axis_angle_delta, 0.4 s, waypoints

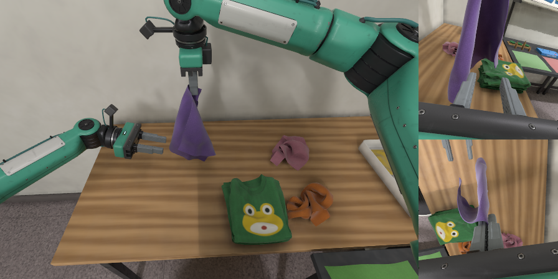R 596 13 1149, 8 -1 -100, 100 0 8, 2. L 558 124 981, -10 -98 -19, -99 9 6, 38. Base. Head -3 46. Camera 137 -3 1433, 69 -4 -72, -5 -100 0

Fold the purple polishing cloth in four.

right position: 0.0 0.0 0.0; rotation: -0.05 0.99 0.15 0.3; gripper: 0.1
left position: -0.6 -2.1 1.7; rotation: 0.51 0.34 -0.79 11.8; gripper: 3.5
base: 0.0 0.0 0.0
